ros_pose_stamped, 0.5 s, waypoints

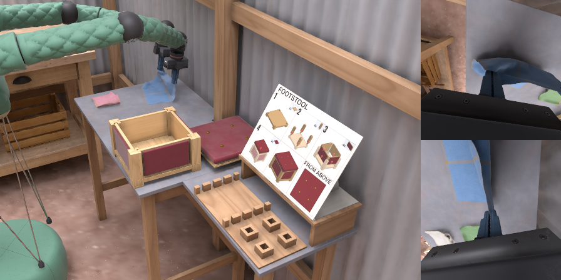R 945 7 109, -13 0 -99, 99 -1 -13, 2. L 949 190 111, -21 1 -98, -1 -100 0, 2. Base. Camera 44 -1941 1103, 42 74 -53, 87 -49 1
right_pose: {position: {x: 0.9451, y: 0.0070, z: 0.1090}, orientation: {x: -0.708, y: -0.703, z: 0.046, w: 0.048}}
right_gripper: {position: 0.0017}
left_pose: {position: {x: 0.9492, y: 0.1897, z: 0.1109}, orientation: {x: -0.994, y: 0.005, z: 0.105, w: 0.002}}
left_gripper: {position: 0.0017}
base: {forward: 0.0000, left: 0.0000, turn_left: 0.000}

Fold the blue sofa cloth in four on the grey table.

right_pose: {position: {x: 0.9473, y: 0.0062, z: 0.1089}, orientation: {x: -0.708, y: -0.703, z: 0.045, w: 0.047}}
right_gripper: {position: 0.0002}
left_pose: {position: {x: 0.9515, y: 0.1892, z: 0.1098}, orientation: {x: -0.995, y: 0.005, z: 0.104, w: 0.002}}
left_gripper: {position: 0.0007}
base: {forward: -0.0002, left: 0.0001, turn_left: 0.000}
